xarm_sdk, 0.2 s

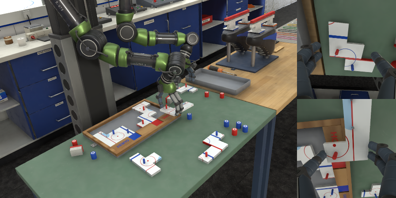R 410 88 72, 5 2 -100, 100 0 5, 83, tips 0 -50 145, 12 51 147, -12 50 146. L 253 383 49, 1 2 -100, -6 -100 -2, 104, tips 0 61 146, 12 -60 147, -12 -60 147. Base. Camera 1170 -701 693, -67 59 -46, 70 71 -10
right.set_servo_cartesian([409.8, 87.6, 72.1, 176.9, -1.2, 89.9])
right.set_gripper_position(561)
right.move_thumb(0.0, -49.9, 145.1)
right.move_index(11.5, 50.7, 146.6)
right.move_middle(-11.5, 50.3, 146.4)
left.set_servo_cartesian([253.5, 383.0, 49.0, -178.9, -0.8, -3.7])
left.set_gripper_position(698)
left.move_thumb(0.0, 60.7, 145.6)
left.move_index(11.5, -60.1, 146.8)
left.move_middle(-11.5, -59.8, 146.9)
base.move(0.0, 0.0, 0.0)

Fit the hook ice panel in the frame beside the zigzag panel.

right.set_servo_cartesian([400.8, 112.6, 74.6, 170.7, -1.0, 122.5])
right.set_gripper_position(461)
right.move_thumb(0.0, -25.6, 143.3)
right.move_index(11.5, 30.7, 145.7)
right.move_middle(-11.5, 29.4, 145.4)
left.set_servo_cartesian([253.2, 383.1, 49.0, -178.9, -0.8, -3.7])
left.set_gripper_position(699)
left.move_thumb(0.0, 60.2, 145.4)
left.move_index(11.5, -60.5, 146.7)
left.move_middle(-11.5, -60.2, 146.9)
base.move(-0.1, 0.0, 0.0)
